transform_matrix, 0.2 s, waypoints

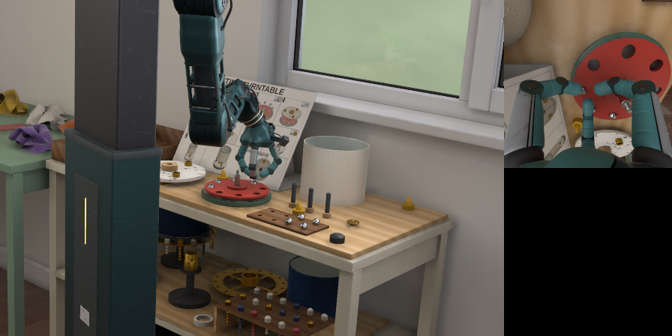R 437 253 843, 0 -1 -100, -96 27 -1, 22, tips 0 -19 137, 17 10 137, -17 10 137. Base. Camera -869 -1530 1449, 57 78 -25, 82 -57 6
matrix: -0.266 -0.964 0.004 0.437 -0.964 0.266 -0.006 0.253 0.005 -0.005 -1.000 0.843; gripper: 0.022; thumb: 0.000 -0.019 0.137; index: 0.017 0.010 0.137; middle: -0.017 0.010 0.137
base: 0.000 0.000 0.000

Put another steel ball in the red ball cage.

matrix: -0.271 -0.963 0.003 0.403 -0.963 0.271 -0.005 0.161 0.004 -0.005 -1.000 0.849
base: 0.000 0.000 0.001
